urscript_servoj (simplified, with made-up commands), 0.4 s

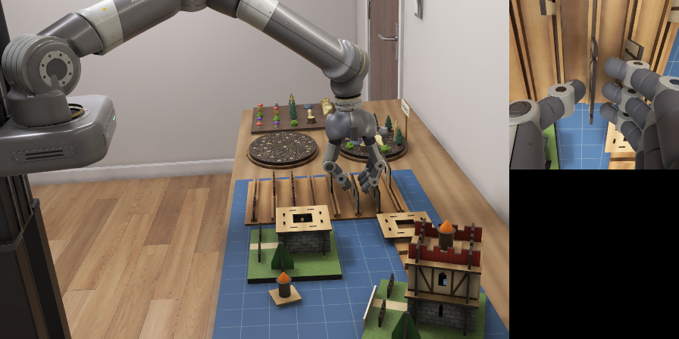R joints -38 69 -55 86 46 66 -44, 698 38 81, 6 -1 -100, 99 -14 6, 18, tips 0 -22 176, 30 19 178, 0 19 178, -30 19 178. Torso joints 857. Base. Camera 357 -1173 624, 8 92 -37, 99 -12 -8
servoj([-0.6666, 1.2029, -0.9631, 1.4965, 0.8059, 1.1549, -0.7690])
rq_move(225)
set_thumb([0.000, -0.022, 0.176])
set_index([0.030, 0.019, 0.178])
set_middle([0.000, 0.019, 0.178])
set_ring([-0.030, 0.019, 0.178])
set_torso([0.857])
set_base([0.000, 0.000, 0.0000])

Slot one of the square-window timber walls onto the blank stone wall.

servoj([-0.6638, 1.2094, -0.9565, 1.4957, 0.8149, 1.1450, -0.7687])
rq_move(252)
set_thumb([0.000, -0.014, 0.176])
set_index([0.030, 0.011, 0.178])
set_middle([0.000, 0.010, 0.178])
set_ring([-0.030, 0.011, 0.178])
set_base([0.000, 0.000, 0.0001])
